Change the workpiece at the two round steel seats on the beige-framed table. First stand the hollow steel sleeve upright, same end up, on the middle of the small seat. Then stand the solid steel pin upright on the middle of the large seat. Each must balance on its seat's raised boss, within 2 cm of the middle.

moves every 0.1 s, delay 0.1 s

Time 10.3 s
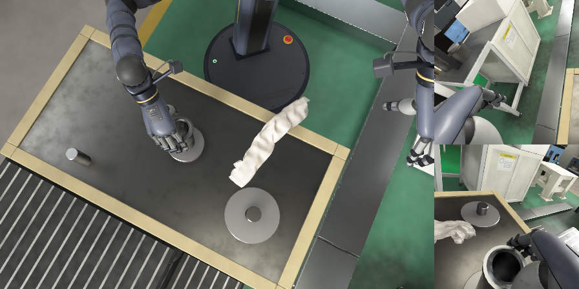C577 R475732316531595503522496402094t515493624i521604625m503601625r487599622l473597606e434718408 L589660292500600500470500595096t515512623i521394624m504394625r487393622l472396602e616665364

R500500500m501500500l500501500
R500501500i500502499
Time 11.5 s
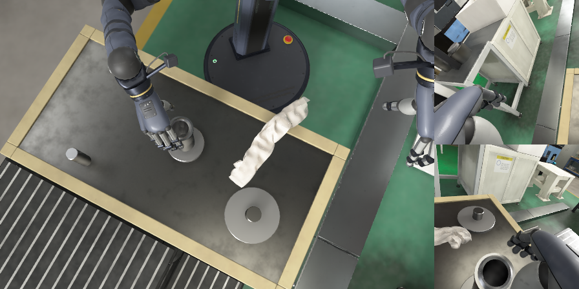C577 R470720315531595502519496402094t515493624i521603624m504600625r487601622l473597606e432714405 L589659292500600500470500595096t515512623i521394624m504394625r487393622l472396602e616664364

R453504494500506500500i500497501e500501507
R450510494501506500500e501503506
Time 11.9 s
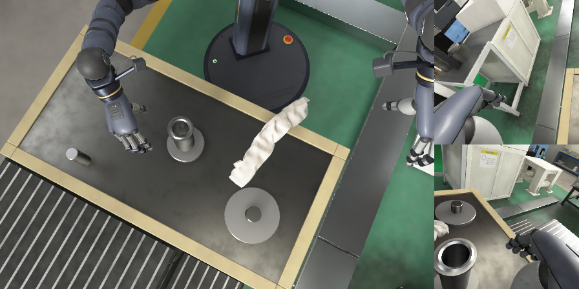C577 R451723313532595500511497401092t515493624i521600625m504600625r487601622l473597606e432715407 L589659292500600500470500595096t515512623i521394624m504394625r487393622l472396602e616664364

R450511494500506501500
R451511494500506501500
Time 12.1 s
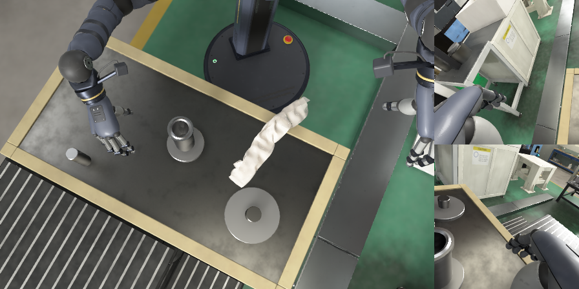C577 R440725312532595499507497400092t515493624i521600625m504600625r487601622l473597606e432715407 L589660292500600500470500595096t515512623i521394624m504394625r487393622l472396602e616665364

R451510494500506501500
R451510493500506501500
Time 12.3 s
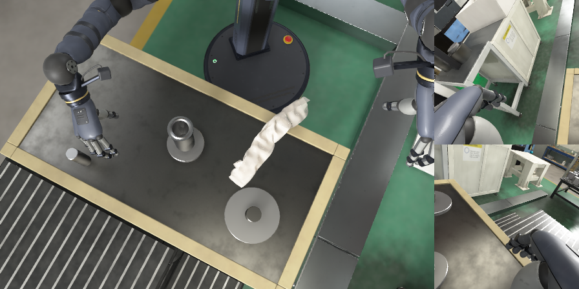C577 R426728310532595497501497400092t515493624i521600625m504600625r487601622l473597606e431713405 L589659292500600500470500595096t515512623i521394624m504394625r487393622l472396602e616665364

R451511493500506501500
R451511494500506501500
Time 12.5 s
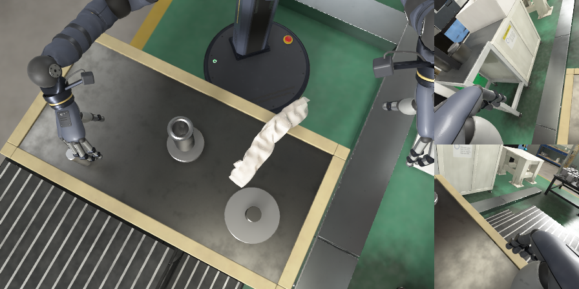C577 R418730309532595496498497400092t515493624i521600625m504600625r487601622l473597606e431713404 L589659292500600500470500595096t515512623i521394624m504394625r487393622l472396602e616665364

R452510494500506501500
R454509494500506501500
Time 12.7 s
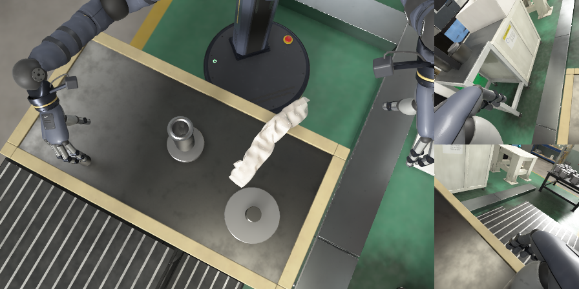C577 R407733308531595495493497400092t515493624i521600625m504600625r487601622l473597606e430710401 L589659292500600500470500595096t515512623i521394624m504394625r487393622l472396602e616665364

R461508495500505501500
R473505496500503501500
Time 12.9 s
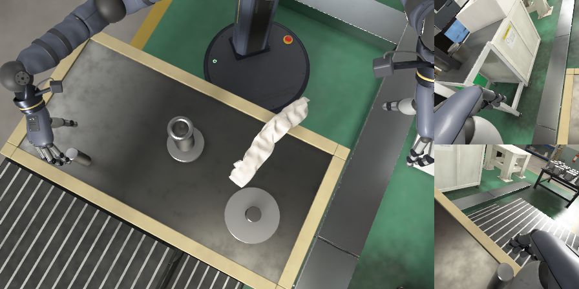C577 R395735307531595494488497401092t515493624i521600625m504600625r487601622l473597606e429704394 L589659292500600500470500595096t515512623i521394624m504394625r487393622l472396602e616665364

R486502498499502501500
R495500499
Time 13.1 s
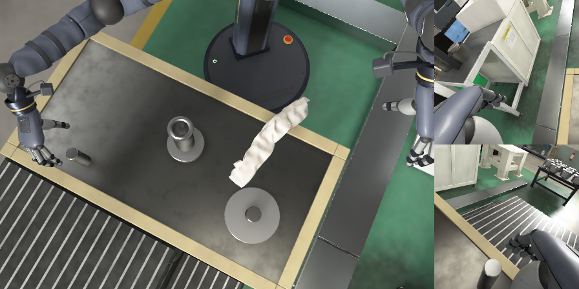C577 R392736306531595493487497401092t515493624i521600625m504600625r487601622l473597606e429703393 L589660292500600500470500595096t515512623i521394624m504394625r487393622l472396602e616665364

Re498497501
R500500500
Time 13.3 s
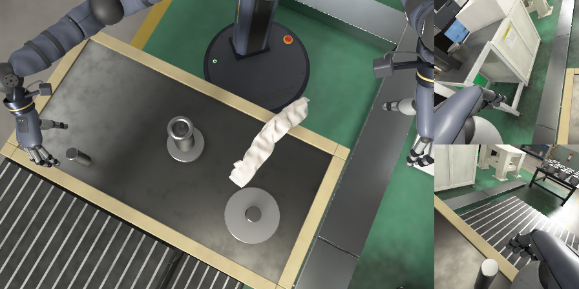C577 R391736306531595492487496401092t515493624i521600625m504600625r487601622l473597606e429702392 L589660292500600500470500595096t515512623i521394624m504394625r487393622l472396602e616665364

hold
hold
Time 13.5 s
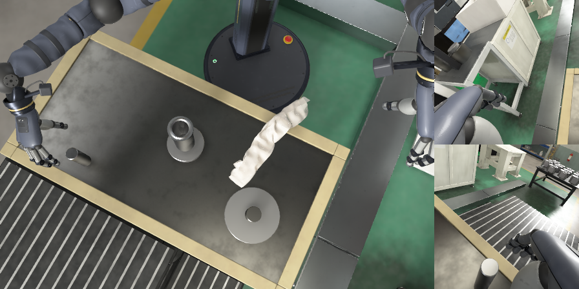C577 R391736306530595492487496401092t515493624i521600625m504600625r487601622l473597606e428702393 L589659292500600500470500595096t515512623i521394624m504394625r487393622l472396602e616664364

R510509494t500508500i500491500m500491500r500492500l500492503
R517520490t500512500i500488500m500488500r500488500l500488503
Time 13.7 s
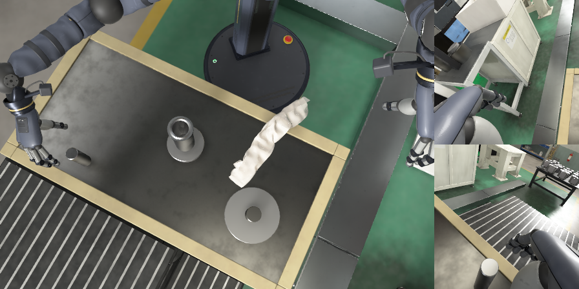C577 R391736306530595492487496401092t515493624i521600625m504600625r487600622l473597606e428702393 L589659292500600500470500595096t515512623i521394624m504394625r487393622l472396602e616664364

R515527492t500511500i500489500m500488500r500488500l499488502
R508528495t500510500i500489500m500488500r500488500l499498500
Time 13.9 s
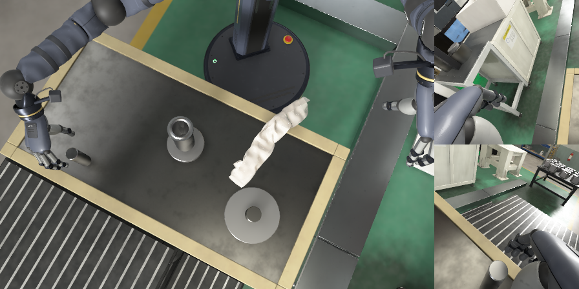C577 R395742303530595493487496401073t515502625i521590625m504591625r487591622l474586610e429704393 L589659292500600500470500595096t515512623i521394624m504394625r487393622l472396602e616664364

R503522498t500509500i500495500m500495500r500495500
R501513500500500500500t500503500i500496500m500495500r500495500l500500499
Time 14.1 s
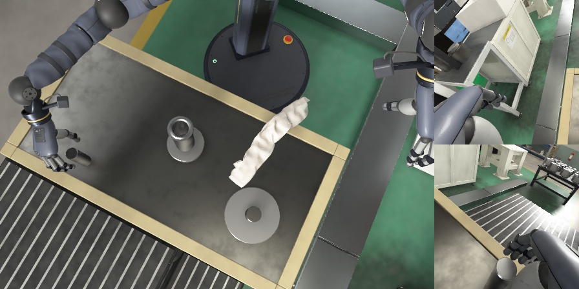C577 R397749303530595493487497401059t515509625i521583626m504583625r487584622l472585610e431708393 L589660292500600500470500595096t515512623i521394624m504394625r487393622l472396602e616664364

R501506500t500502500i500497500m500497500r500497500
Ri500499500m500499500l500498500
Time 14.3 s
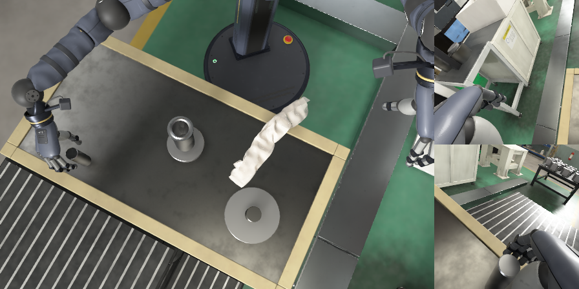C577 R397750303530595493487497401057t515510625i521583626m504583625r487583622l473584609e431708392 L589659292500600500470500595096t515512623i521394624m504394625r487393622l472396602e616664364

Rt500511499i500494500m500498500
Rt500501500i500499500m500499500
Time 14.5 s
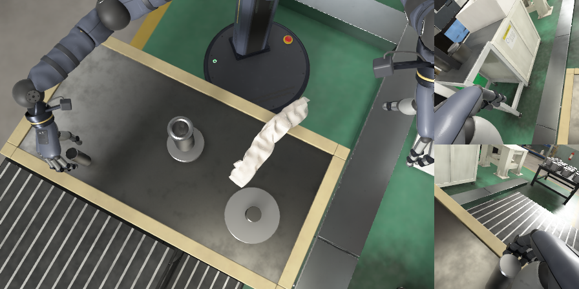C577 R397750302530595493487497401055t515511625i521581626m504581625r487581622l473583609e431709392 L589659292500600500470500595096t515512623i521394624m504394625r487393622l472396602e616664364

Rt500509499i500493499m500495499r500493500l500493500
R500500501t500504500i500494500m500493500r500492500
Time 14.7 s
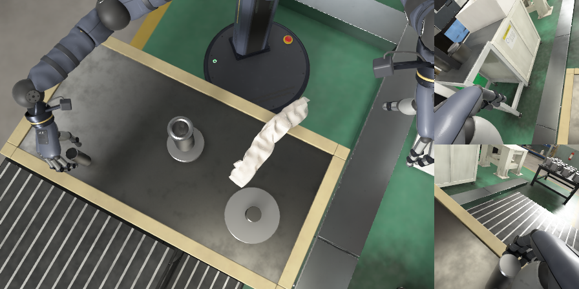C577 R397750302530595493487497401049t515515625i521579626m504580625r487581622l472583609e431709392 L589659292500600500470500595096t515512623i521394624m504394625r487393622l472396602e616664364

Rt500511500i500488500m500488500r500488500l500489500
R500501500t500510500i500489500m500489500r500488500l500489500
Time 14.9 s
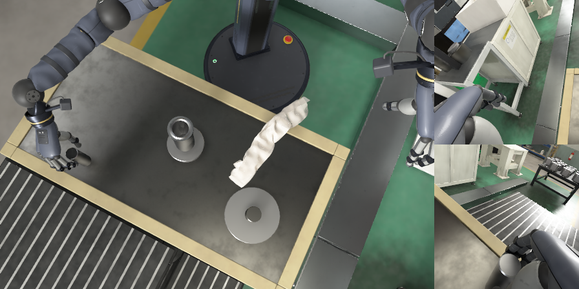C577 R397751303530595493487497401037t515521624i521573626m504574625r487573622l472575609e431709392 L589659292500600500470500595096t515512623i521394624m504394625r487393622l472396602e616664364

Rt500510500i500501500m499492500r500489500l500489500
Rt500504499i500497499m500500499r500497500l500496500
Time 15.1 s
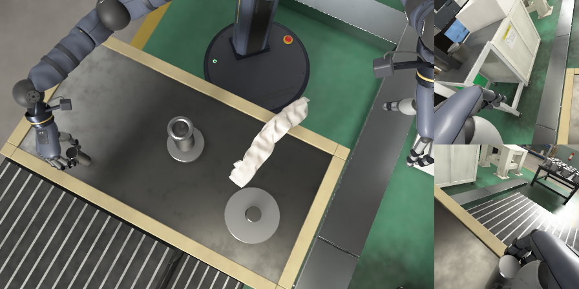C577 R397750302530595492487496401031t515524625i521570626m504570626r487566622l472569609e431709392 L589660292500600500470500595096t515512623i521394624m504394625r487393622l472396602e616664364

Rt501514495i500490497m500497498
Rt502523492i499482496m501492497
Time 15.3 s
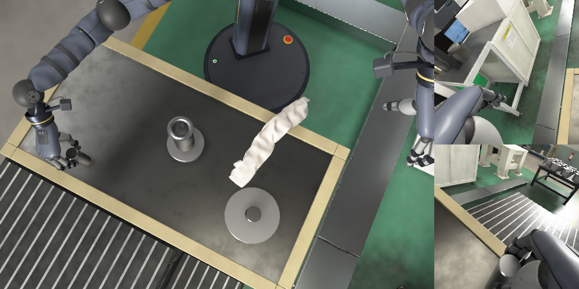C577 R397751302530595493487496401031t515526625i521571626m504571626r487564622l472566609e431709392 L589659292500600500470500595096t515512623i521394624m504394625r487393622l472396602e616664364

Rt502526491i499482495m500491497
Ri499481495m500490497r500499500l500499500
Rt502526491r500498500
hold
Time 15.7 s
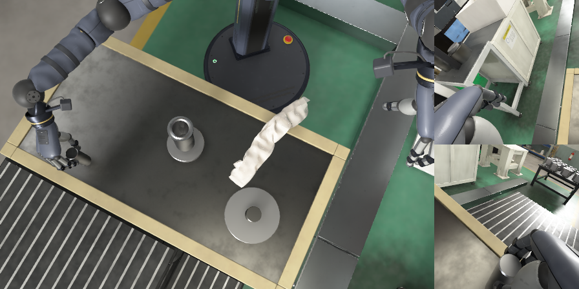C577 R397751302530595493487496401028t515527624i521570626m504571625r487564622l472566609e431709392 L589660292500600500470500595096t515512623i521394624m504394625r487393622l472396602e616664364

hold
R500494500
R501486500
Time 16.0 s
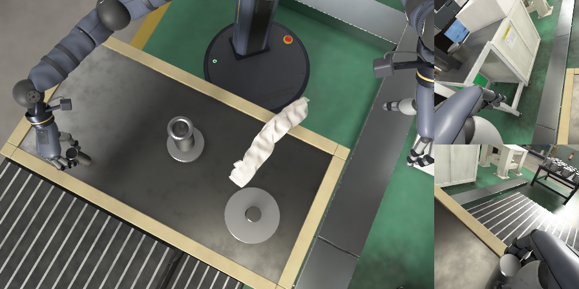C577 R397751303530595493487497401028t515527624i521570626m504571625r487563622l472566609e431709392 L589660292500600500470500595096t515512623i521394624m504394625r487393622l472396602e616664364

R505472498500499500500
R511458496
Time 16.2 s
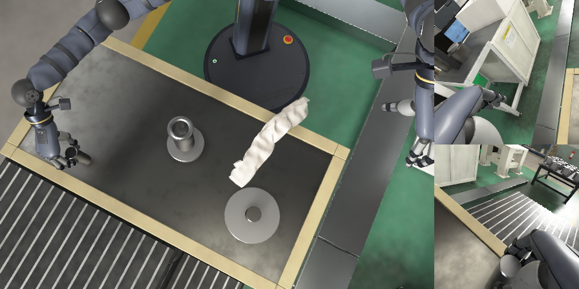C577 R397749303531595494487498401028t514527624i521570626m504571625r487563622l472566609e431708393 L588660291500600500470500595096t515512623i521394624m504394625r487393622l472396602e616665364

R520450495499498500500e494487504
R528452493499498500500e495489504
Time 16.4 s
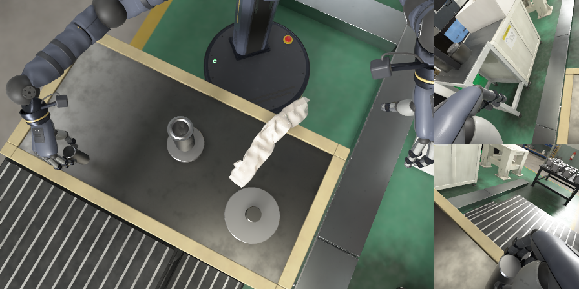C577 R400739301530595494488497401028t514527624i521570626m504571625r487563622l472566609e430706393 L588660291500600500470500595096t515512623i521394624m504394625r487393622l472396602e616664364

R538464489500498500500e498494502
R545477486500498500500e499497499
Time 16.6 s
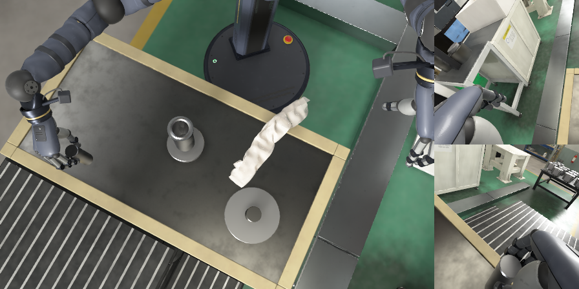C577 R409729298530595494490497401028t514527624i521570626m504571625r487563622l472566609e429704394 L589659292500600500470500595096t515512623i521394624m504394625r487393622l472396602e616664364

R549486485e500500499
R551491485500498500500t505526491m501490497e501499498
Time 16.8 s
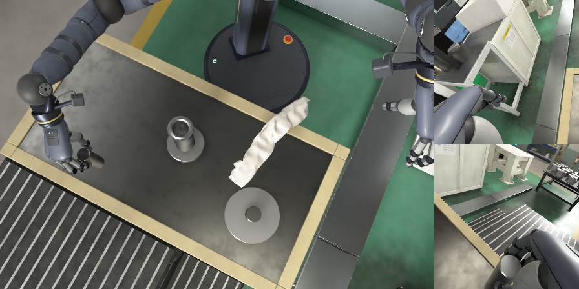C577 R420727295530595495491497400028t514527624i521570626m504571625r487563622l472566609e429704394 L588660291500600500470500595096t515512623i521394624m504394625r487393622l472396602e616664364

R551494485499498499500e500496495
R551495485499498499500e499492494
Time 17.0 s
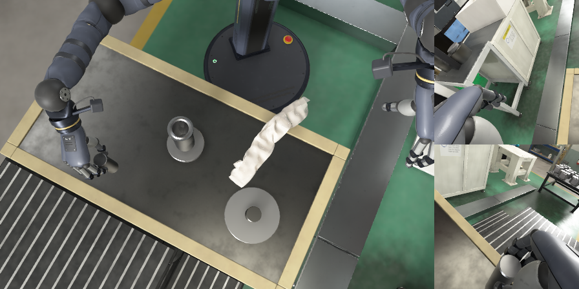C577 R428726292530595495493498400028t514527624i521570626m504570625r487563622l472566609e429703394 L588660291500600500470500595096t515512623i521394624m504394625r487393622l472396602e616664364

R551496486
R551495485499498500500
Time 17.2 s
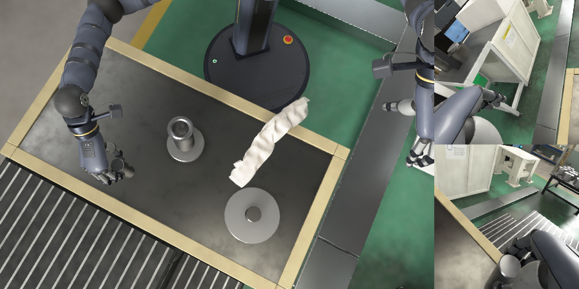C577 R440726288531595496494498400028t515526624i521570626m504570625r487563622l472566609e428702392 L589660292500600500470500595096t515512623i521394624m504394625r487393622l472396602e616664364

R551495484499498500500
R550495484499498500500
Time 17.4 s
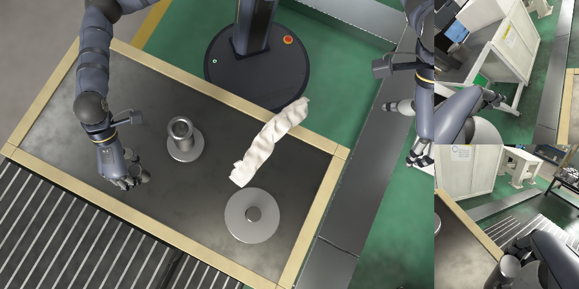C577 R451726284531595496496497400028t515526624i521570626m504570625r487563622l472566609e428698390 L588660291500600500470500595096t515512623i521394624m504394625r487393622l472396602e616664364

R544495487e498443480
R537494489499499499500e503419479
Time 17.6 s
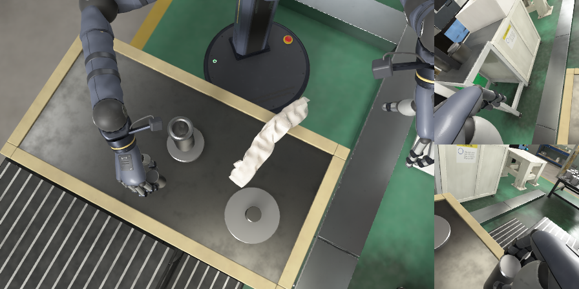C577 R462726281531595497497498400028t515526624i521570626m504570625r487563622l472566609e428691385 L589660291500600500470500595096t515512623i521394624m504394625r487393622l472396602e616664364

R536495489e514423474
R542495486499499500500e524444467
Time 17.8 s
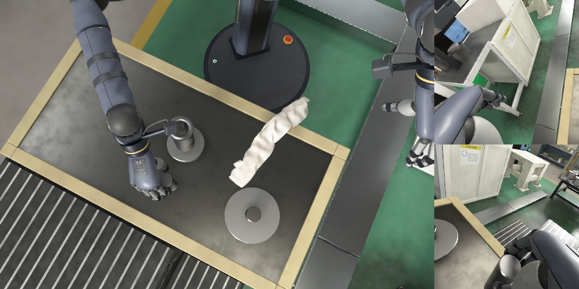C577 R470726279531595497498498400028t515526624i521570626m504570625r487563622l472566609e428673381 L588660291500600500470500595096t515512623i521394624m504394625r487393622l472396602e616664364

R549496483e530459464
R551495482499498500500e535466463
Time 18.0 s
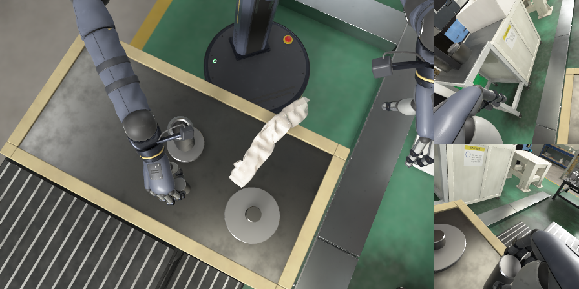C577 R480726275531595498499498400028t515526624i521569626m504570625r487563622l472566609e433660374 L588660292500600500470500595096t515512623i521394624m504394625r487393622l472396602e616664364

R551495483e537473465
R551493483498499499500
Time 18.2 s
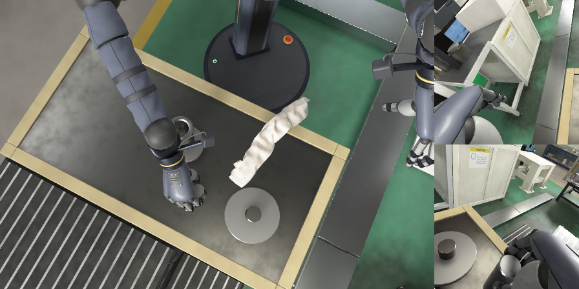C577 R491727271531595499501498400028t515526624i521569626m504570625r487563622l472566609e441652365 L589660291500600500470500595096t515512623i521394624m504394625r487393622l472396602e616665364

R550495484498498499500
R550498484499498500500
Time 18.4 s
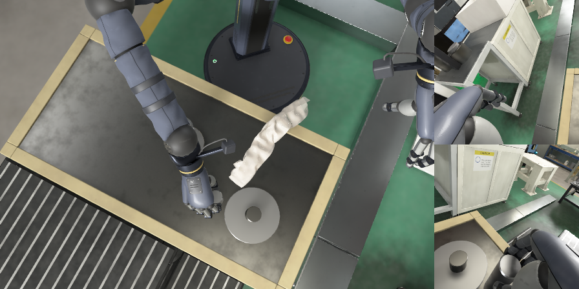C577 R506727267531595499502498400028t515526624i521569626m504570625r487563622l472566609e453646354 L589660291500600500470500595096t515512623i521394624m504394625r487393622l472396602e616664364

R548500484499499500500
R542504486499499500500
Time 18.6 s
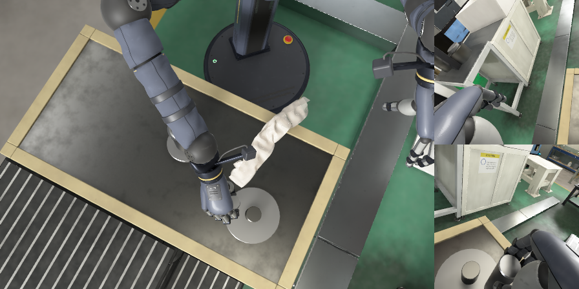C577 R514727264531595499503498400028t515526624i521570626m504570625r487563622l472566609e458645351 L589660291500600500470500595096t515512623i521394624m504394625r487393622l472396602e616664364

R533506490499499500500
R520506494
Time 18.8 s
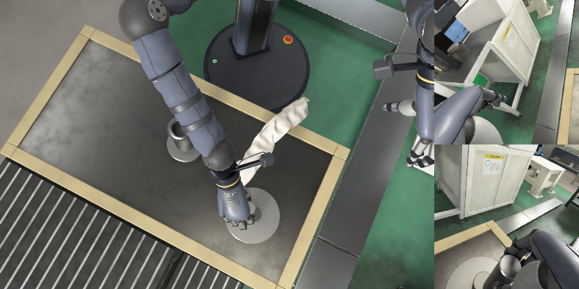C577 R523730261531595500504498400028t515526624i521570626m504570625r487563622l472566609e467645345 L589660291500600500470500595096t515512623i521394624m504394625r487393622l472396602e616664364

R510503496
R503499498499500500500
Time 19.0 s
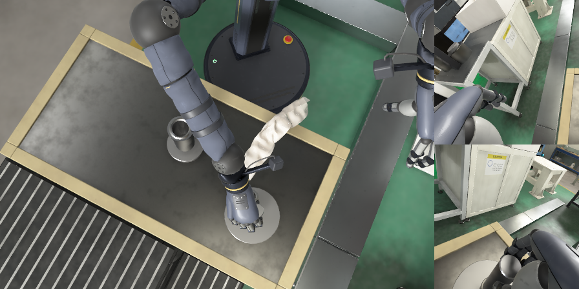C577 R527732259531595499505498400028t515526624i521570626m504570625r487563622l472566609e472645342 L589660291500600500470500595096t515512623i521394624m504394625r487393622l472396602e616664364

hold
R499495501
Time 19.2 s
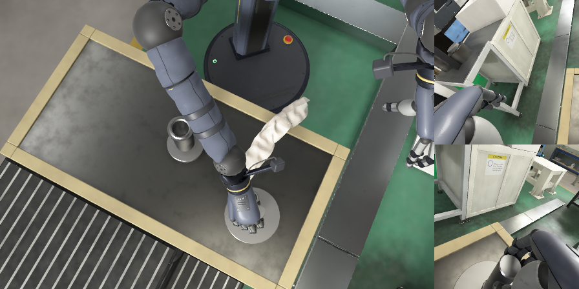C577 R528732259531595499505497400028t515526624i521570626m504570625r487563622l472566609e473646341 L589660291500600500470500595096t515512623i521394624m504394625r487393622l472396602e616664364

hold
hold
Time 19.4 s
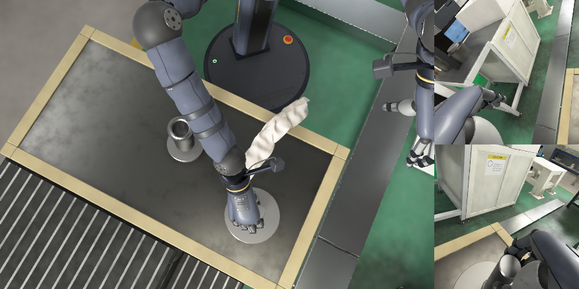C577 R528732259531595499505497400028t515526624i521569626m504570625r487563622l472566609e473646341 L589660291500600500470500595096t515512623i521394624m504394625r487393622l472396602e616664364

hold
R499495501
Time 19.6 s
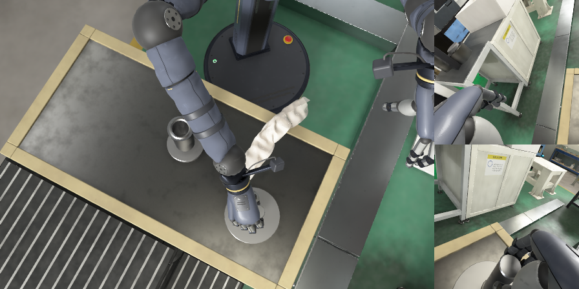C577 R528732259531595499505497400028t515526624i521569626m504570625r487563622l472566609e473646341 L589660291500600500470500595096t515512623i521394624m504394625r487393622l472396602e616664364

hold
R500495502
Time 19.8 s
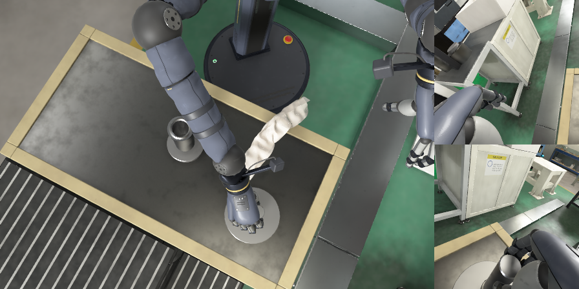C577 R527732259531595499505497400028t515526624i521570626m504570625r487563622l472566609e473646341 L589660291500600500470500595096t515512623i521394624m504394625r487393622l472396602e616664364

hold
hold
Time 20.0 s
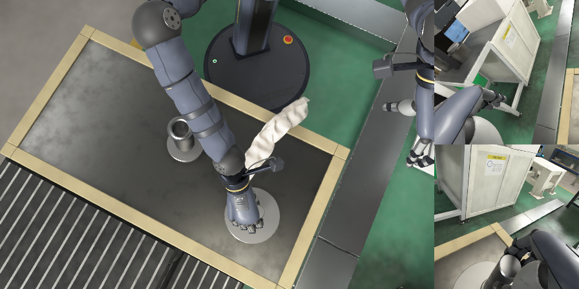C577 R527732259531595499505497400028t515526624i521569626m504570625r487563622l472566609e473646342 L589660291500600500470500595096t515512623i521394624m504394625r487393622l472396602e616664364

R500502500
R499508500
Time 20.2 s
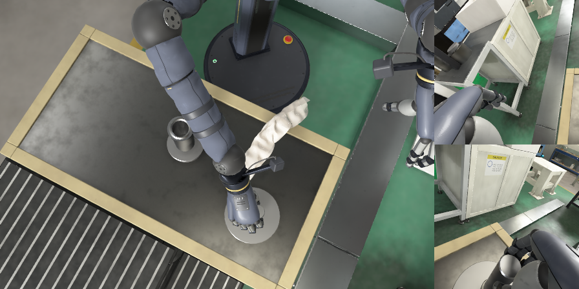C577 R527733259531595499505497400028t515526624i521570626m504570625r487563622l472566609e473646341 L589660291500600500470500595096t515512623i521394624m504394625r487393622l472396602e616664364

R499508500
R499503500
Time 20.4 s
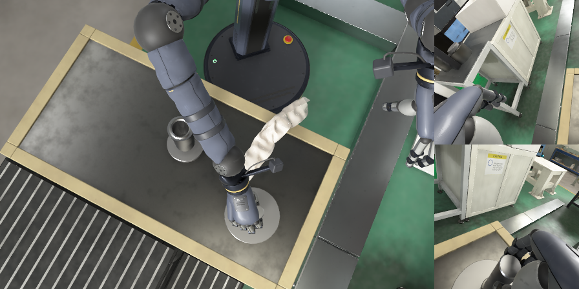C577 R527735259531595499505497400028t515526624i521569626m504570625r487563622l472566609e474647341 L589660291500600500470500595096t515512623i521394624m504394625r487393622l472396602e616664364

hold
hold
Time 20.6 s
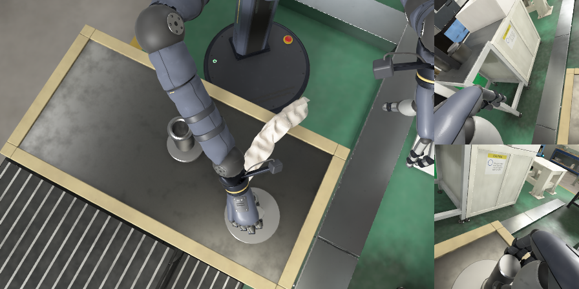C577 R527736259531595499505497400028t516526624i521569626m504570625r487563622l472566609e474647340 L589660291500600500470500595096t515512623i521394624m504394625r487393622l472396602e616664364

hold
hold
R500500501t501514497i499491498m500495499
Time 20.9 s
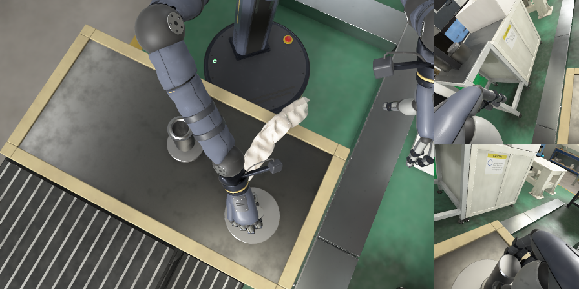C577 R527736259531595499505497400028t516526624i521569626m504570625r487563622l472566609e474647340 L589660292500600500470500595096t515512623i521394624m504394625r487393622l472396602e616664364

Rt499500500i500499500m500499500
Rt500499500i500502500m500502500r500502500l500502500
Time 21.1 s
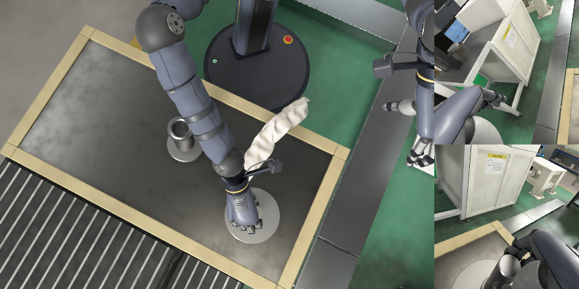C577 R527736259531595499505497400029t516526624i521570626m504570625r487563622l472566609e474647340 L589660292500600500470500595096t515512623i521394624m504394625r487393622l472396602e616665364

Rt500498500i500503500m500503500r500503500l500503500
Rt500497500i500504500m500504500r500505500l500505500
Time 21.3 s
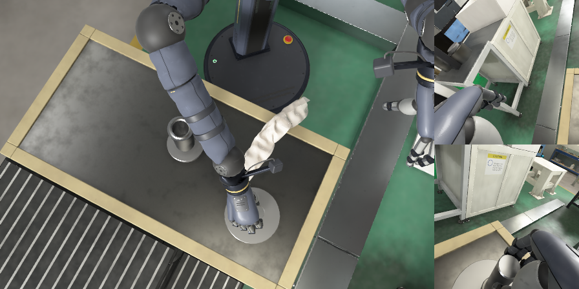C577 R527735259531595498505497400032t516524625i521571626m504571626r487564622l472566609e474647340 L589660292500600500470500595096t515512623i521394624m504394625r487393622l472396602e616664364

R499499501t500492500i500507500m500508500r500510500l500512500
R500495501t499484500i500514500m500515500r500516500l499519500
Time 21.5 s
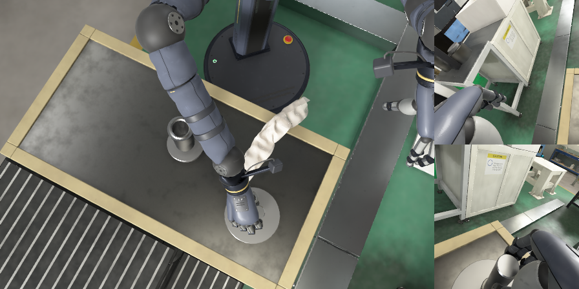C577 R527735259531595498505497400035t516523624i521573626m504573626r487566622l472569609e474647340 L589660292500600500470500595096t515512623i521394624m504394625r487393622l472396602e616665364

R500489500t499479500i500520500m500520500r500522500l499523497
R500478500t499479500i500520499m500519500r500519501l500520495
